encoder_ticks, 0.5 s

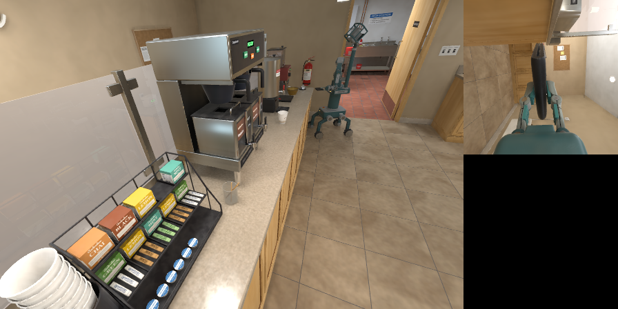R joints -63 41 133 -117 87 84, 378 302 906, 100 -1 0, 0 0 100, 16. Base. Camera 1637 3269 1800, 5 -83 -55, -100 0 -9
1337,2513,3561,717,3039,3006,16,0,0,2048

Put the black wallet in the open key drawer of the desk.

1337,2512,3563,717,3040,3008,0,21,-3,2044
